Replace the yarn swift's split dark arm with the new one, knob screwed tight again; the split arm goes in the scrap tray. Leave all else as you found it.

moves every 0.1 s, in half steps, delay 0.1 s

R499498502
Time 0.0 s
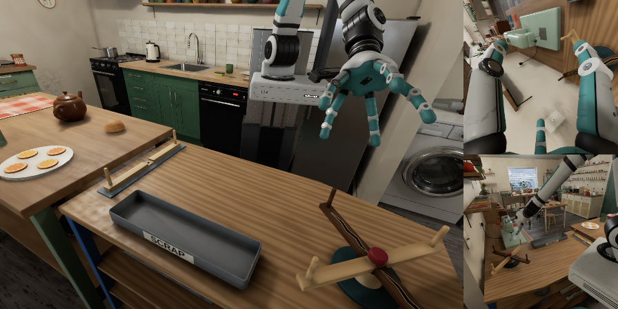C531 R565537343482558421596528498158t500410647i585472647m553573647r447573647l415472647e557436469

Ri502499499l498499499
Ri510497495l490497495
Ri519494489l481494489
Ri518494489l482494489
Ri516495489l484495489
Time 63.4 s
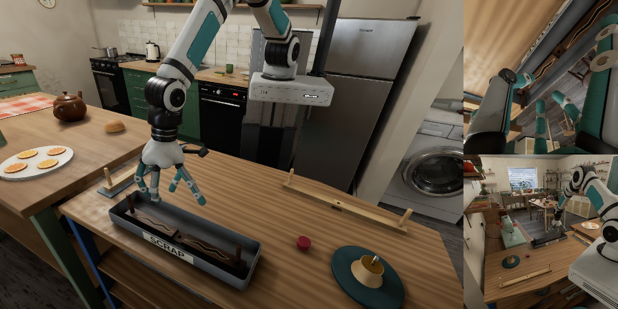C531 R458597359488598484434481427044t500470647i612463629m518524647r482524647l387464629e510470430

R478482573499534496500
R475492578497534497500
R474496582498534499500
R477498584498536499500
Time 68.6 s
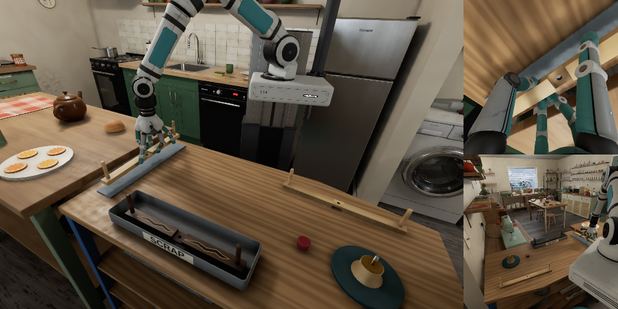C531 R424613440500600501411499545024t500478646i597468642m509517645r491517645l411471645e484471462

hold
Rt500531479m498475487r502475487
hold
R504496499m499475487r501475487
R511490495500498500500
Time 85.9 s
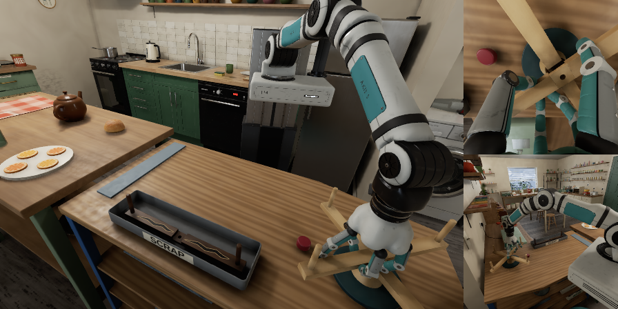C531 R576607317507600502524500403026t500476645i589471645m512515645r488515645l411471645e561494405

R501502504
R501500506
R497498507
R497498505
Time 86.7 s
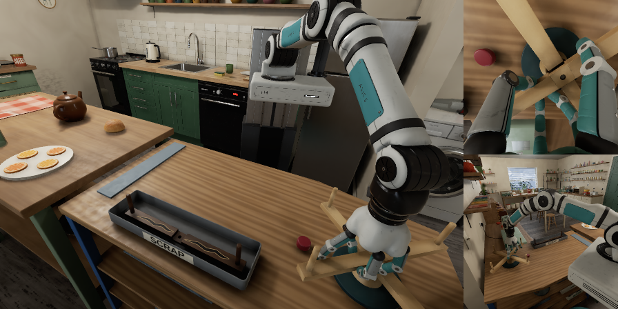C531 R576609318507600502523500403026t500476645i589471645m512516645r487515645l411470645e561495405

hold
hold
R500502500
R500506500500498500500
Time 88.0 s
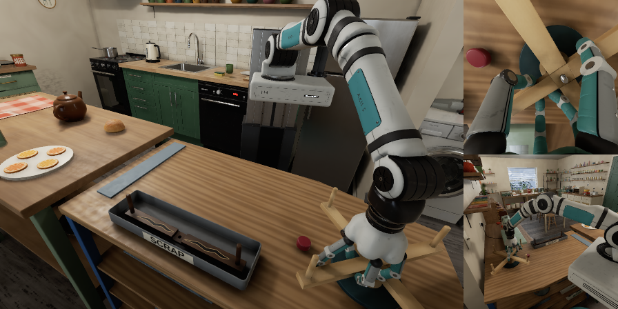C531 R576613317507600502524500403033t500473646i589471645m514518646r485518646l411470645e561498403

Rm502502500
R499496502t500499500i509497495m503504500r498504500l491497495
R499488502t500500501i516495491m502504501r499504501l487496492
R499478504t500497501i516495490m503506501r498506501l485496491
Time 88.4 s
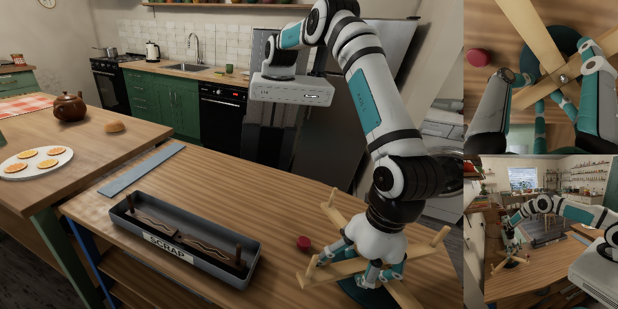C531 R576613317507600502524500403039t500470645i593470643m516521645r483521645l407469643e561498404

R494460510498496500500t500497501i512496492r498505501l486496490
R489442515494490501500i509497493l489497492
R483426525488482503500i507498494l492498493
R476420538486476503500t500499500
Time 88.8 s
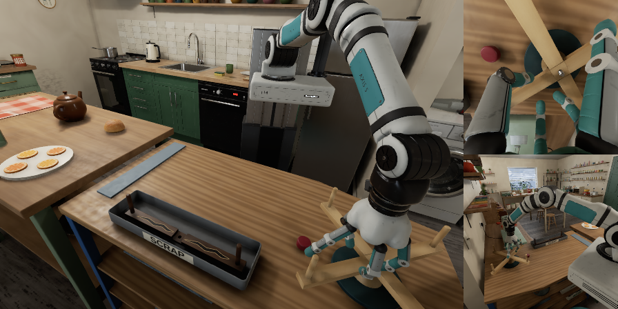C531 R574603319507600499530497405048t500468646i610465632m519526646r481526646l390464632e561490406

R468424549482472504500i502499498
R462438556481468507500l496498496
R454460568483468508500l496498496
R450480576483468508500
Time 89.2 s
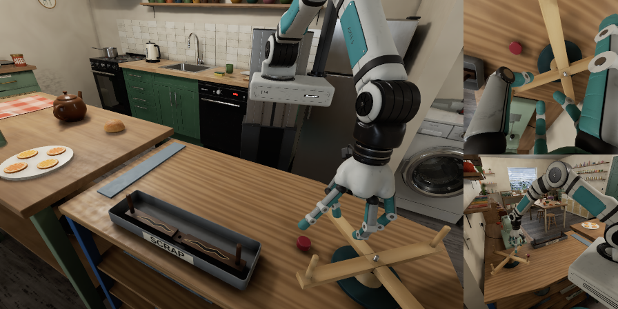C531 R566588332504599485553485417049t500467646i613463629m519526646r481526646l389464631e557464422

R450504574484468510500
R454524568484470510500l497499497
R465546553484472510500
R476556537486474511500
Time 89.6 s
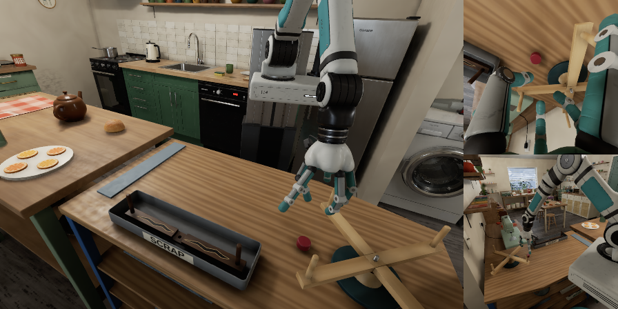C531 R557591344502597474570480432049t500467646i613463629m519526646r481526646l389464631e554456429

R485548522490482509500
R491530514493490506500
R496514509
R499504504498498500500
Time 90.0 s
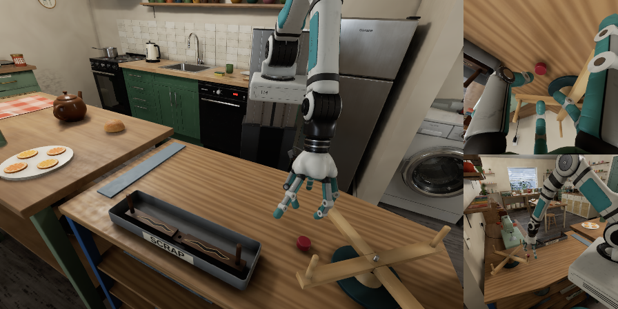C531 R554600348500595467579480442049t500467646i613463629m519526646r481526646l388463630e553457428

hold
hold
hold
R497506497506500499500
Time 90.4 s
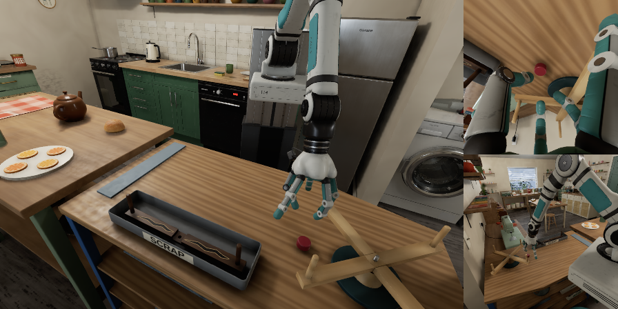C531 R554601348500594467580480443049t500467646i613463629m519526646r481526646l388463630e553458427

R498518490512500499500
R497536480521500501500
R498552474527502500500
R499560469531502499500
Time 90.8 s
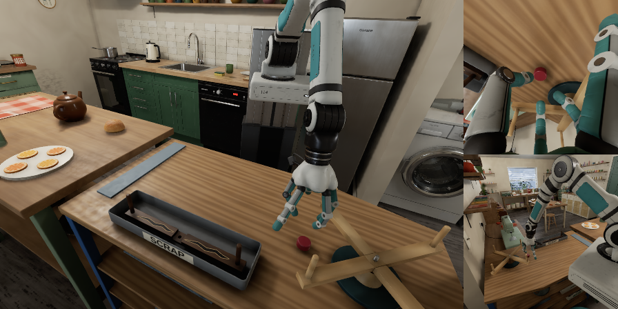C531 R554607345500598479580487441049t500467646i613463629m519526646r481526646l388463630e553463422

R499562471531500501500
R499556480523500501500
R499548488514500499500t500501500m499499500r501499500l499500499
R497532497t500505500m497496500r503497500
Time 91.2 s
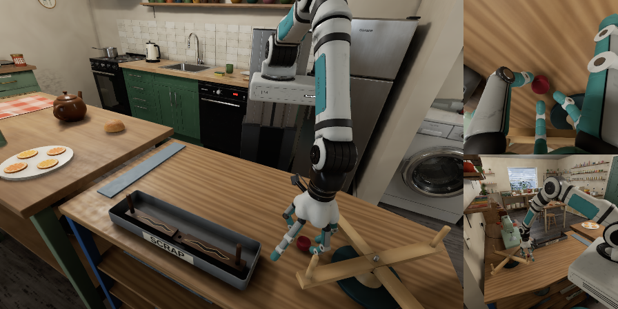C531 R554621340500600499579499439049t500467646i613463629m519526646r481526646l388463630e553480410

R498516500500500500500t500508500m495494500r505494500
R498506500t500510500m494492500r506492500
R498500500t500507497i499500501m496495498r503495498l499500499
Rt500517491i496501503m491487493r509487493l502501501
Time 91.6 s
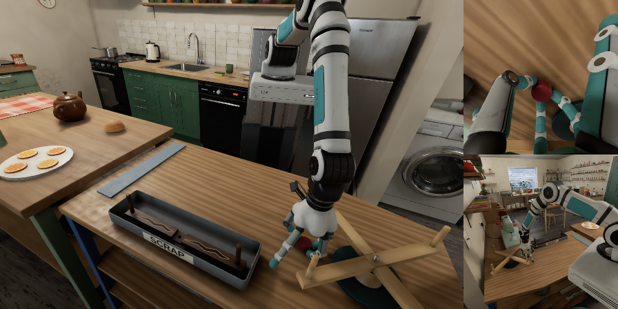C531 R554625339500600500579500439032t500476646i613463629m514520647r486519646l389464631e553486407

Rt500524485i494502505m487481487r513482488l505501504
Rt500518490i494502505m490484490r510487492l506502505
Ri494502505m489484490l505501504
R499496502i494502505m489485490l503501502
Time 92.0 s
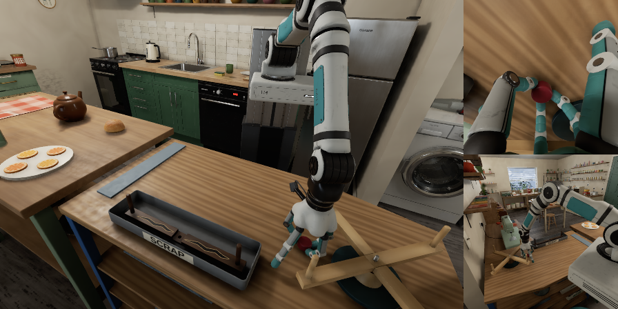C531 R554625339500600500579500439028t500478645i607465634m514519646r488517645l397467638e553486407

R499488502i494502504l502501501
R499478502i494502504
R499464502i494502504l504501502
R499458502i493502504l505502503
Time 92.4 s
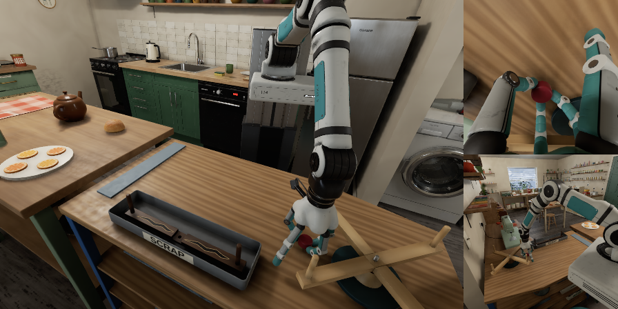C531 R554620339500600500579500439028t500478645i598468640m514519646r488517645l401468640e553483409

R499462502l506502503
R499474502i496502502l505502503
R500484502i496502502l505501502
R499494502i496502502l505501502
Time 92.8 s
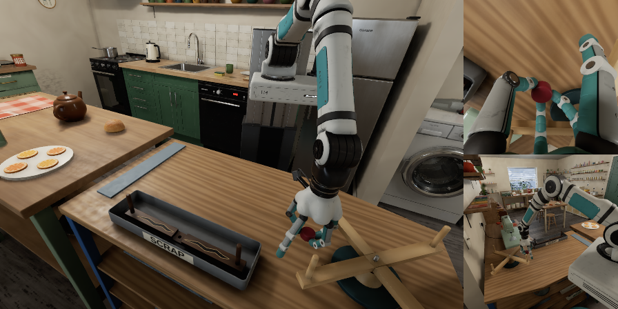C531 R554615339500600500579500439028t500478645i593470643m514519646r488517645l407470643e553479411

hold
hold
R500486502500496500500
R504470499500490500500
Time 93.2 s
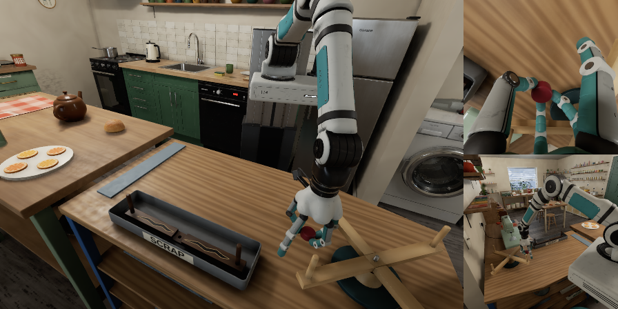C531 R554614339500600500579500439028t500478645i590471645m514519646r488517645l411471645e553479411

R508444498500482500500
R509424496500476500500
R515414492500470500500
R523414486500466500500
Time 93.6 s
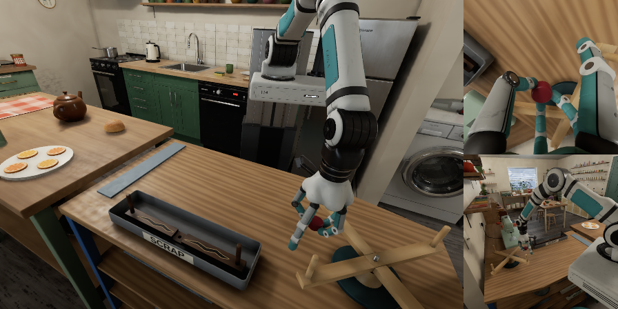C531 R557599338500600500589500455028t500478645i590471645m514519646r488517645l411471645e554471416

R540432476500466500500
R556456468500466500500t500520489m487483488r511486491
R571484461500464500500t500523486m485481486r513484488
R578506455500466500500t500525484m484479484r514482487
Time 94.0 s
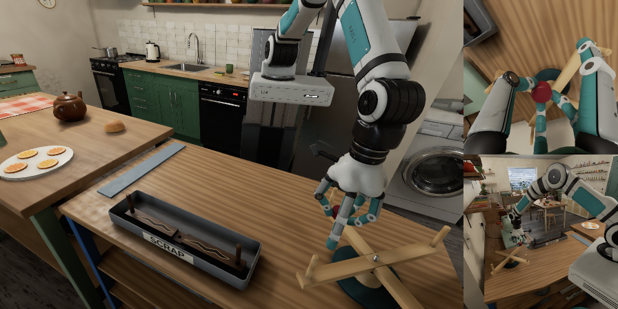C531 R569589330499600500598501481028t500478645i590471645m513519645r488517645l411471645e560471416

R574528458500468500500t500522487i499500500m485480486r513484489
R565540462500468498500t500517491i498500501m488484490r510488492l501501501
R549546472500474498500t500519489i499500500m487482488r511486490
R533544482500482498500t500522486m485480485r513484488
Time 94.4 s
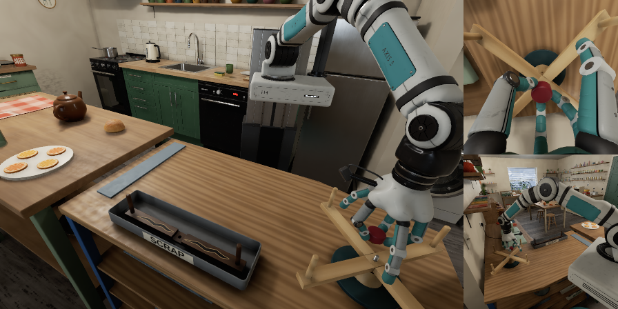C531 R584597322499600501600501504028t500478645i588471645m514519645r488517645l411471645e567485409

R515530492t500522487m486481486r512485489
R504514499498498500500t500517491m488485490r510489493
R500504502498498500500r510489492
hold
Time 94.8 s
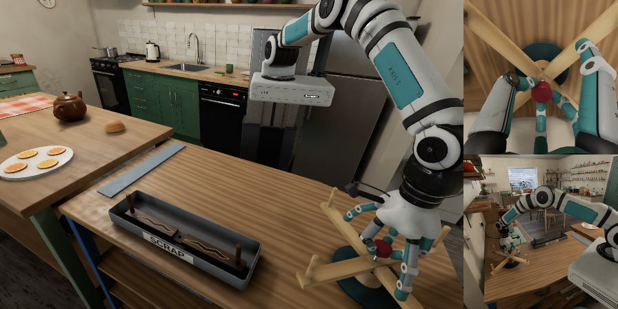C531 R586602320499600500600501508028t500478645i588471645m514519645r488517645l412471646e568489408

hold
hold
hold
R499502504
R499508504500502498500
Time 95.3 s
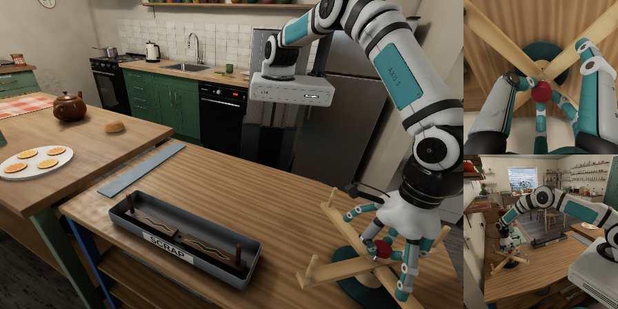C531 R586602320500600500600500509028t500478645i588471645m514518645r488517645l412471646e568489408

R499514504
R499516504
R500514502
R499510502t501519490i501500500m487484489r511488492l499500499
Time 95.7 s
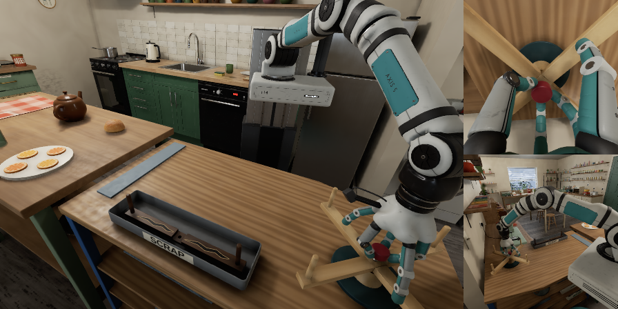C531 R586606321500600500600500508028t500478645i588471645m514518645r488517644l412471646e568491407

R497504503t501517490m488485489r510489492
hold
Rt501518490m487483489r511487491
Rt501521488m486481487r513485489
R499498504500502500500t501525484m484478484r515482486
R499500504500516500500
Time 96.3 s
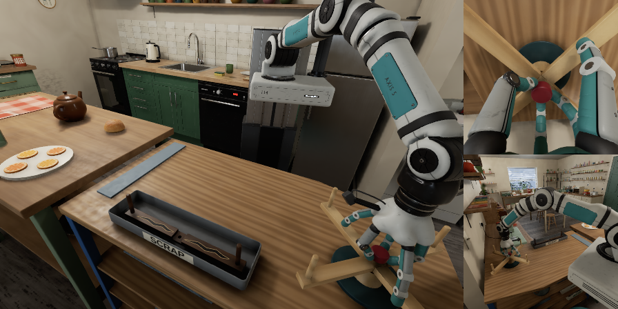C531 R586607321500600500600500508028t500479645i589471645m513519645r488518645l411471645e568492407

R501500506500534500500t501524484
R501500506500562500500t501524484
R501500504500588500500
R501500504500598500500
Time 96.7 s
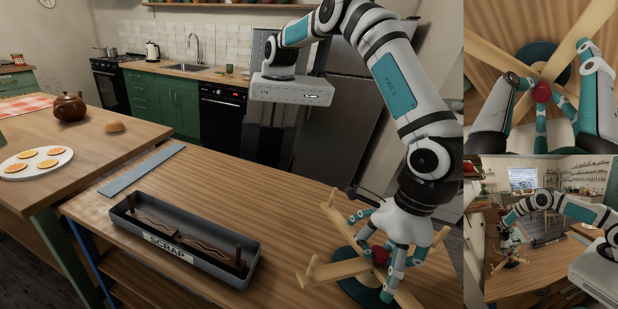C531 R586607321500600500598500481027t500479645i589471645m513518645r488517645l411471645e568492407

R501500504500600500500
R501500504500602500500
R501500504500602500500
R503500503500602498500
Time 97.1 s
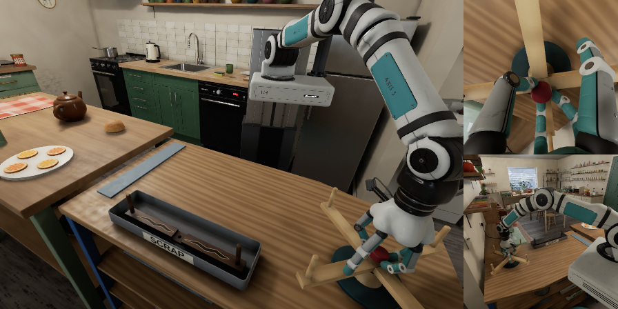C531 R586607321500600500558500419027t500479645i589471645m513518645r488517645l411471645e569492407

R503500503500602498500
R503500503500602500500
R502500501500600500500
R502500501500600500500
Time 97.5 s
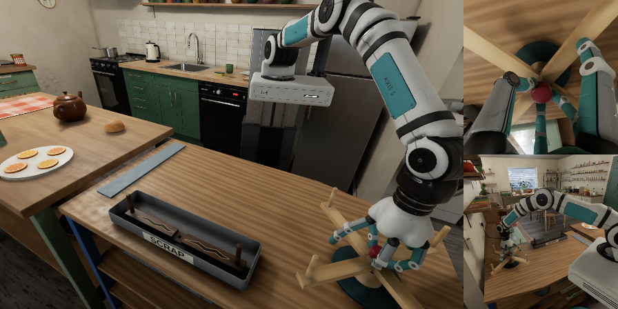C531 R586607321500600500485500401027t500479645i589471645m513518645r488517645l411471645e569492407

R502500501500602498500
R502500501500602498500
R502500500500602500500
R502500500500602500500
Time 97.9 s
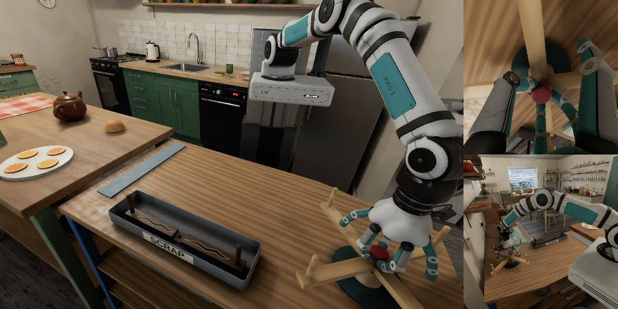C531 R586607321500600500420500439027t500479645i589471645m513518645r488517645l411471645e568491407

R502500500498600500500
R500500500500600500500
R500500500500602498500
R500500500500602498500
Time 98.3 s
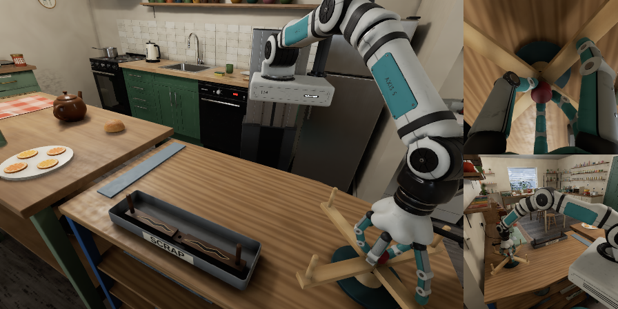C531 R587607321500600500402500521027t500479645i589471645m513518645r488517645l411471645e569492407

R500500500500602500500t501518489m487484488r512486490
R500500500500602500500t500506497m495494497r504495497
R498500500498594500500t500499500m499500500r499500500
R498500500498558500500m499500500r499500500
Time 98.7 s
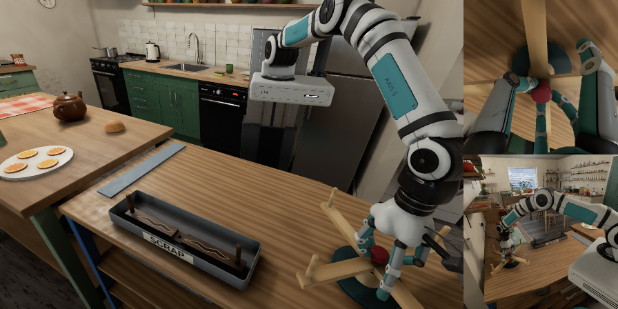C531 R587607321500600500437500578028t500479645i589471645m514519645r488518645l411471645e569492407

R498500500500520500500m500501500
Rt500500499r500500499
Rt500497500i502499499m502502500r498502500l498499499
Rt500493501i509497495m504505500r496505501l491497496
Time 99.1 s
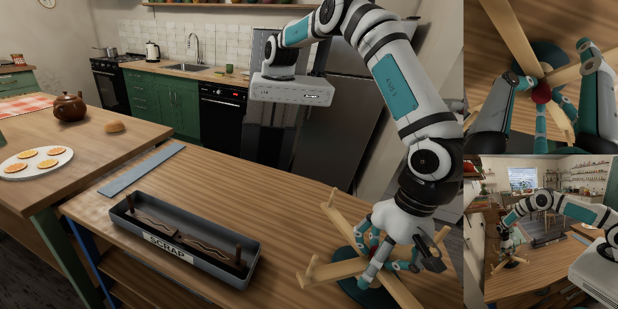C531 R587608321500600500459500591032t500477645i589471645m514521646r486520645l411471645e569492407

Rt500492501i515495491m505506500r495507501l487496493
Rt500495501i516495490m503504500r497505501l487496492
R499496502500494498500i514495490m501502501l488496491
R499498502500456498500t500499501i509497493m500500501l489496491
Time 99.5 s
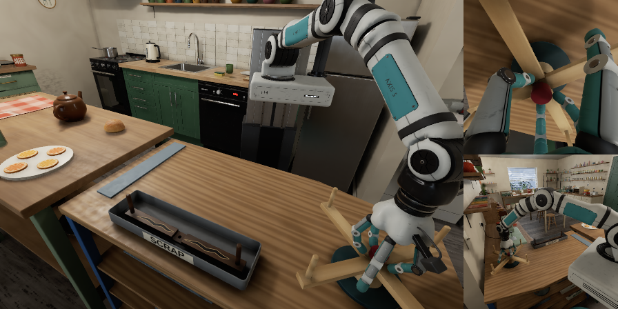C531 R587608321500600500459500591046t500469646i603467637m519526646r482525646l399468639e569492407

R499498502498416500500i505498495l492497493
R499498502498400500500i503499497l495498496
R499496502500398500500
R497498503500396500500
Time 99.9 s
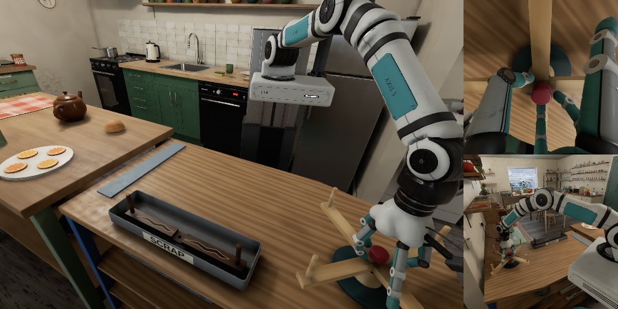C531 R587608321500600500419500558048t500468647i610464632m519526647r482526646l388464630e569492407

R499498502500396500500i504499496
R499498502500396500500
R499498504500396500500
R499498502500396500500
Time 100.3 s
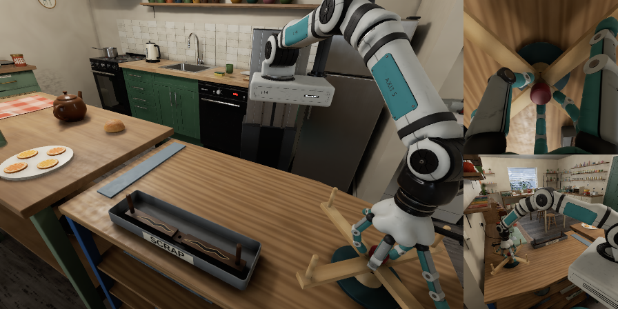C531 R587608321500600500404500473048t500468647i611464631m519526647r482526646l387463630e569492407

R499496502500396500500
R499498502500396500500
R499498502500398500500
R499498502500398500500
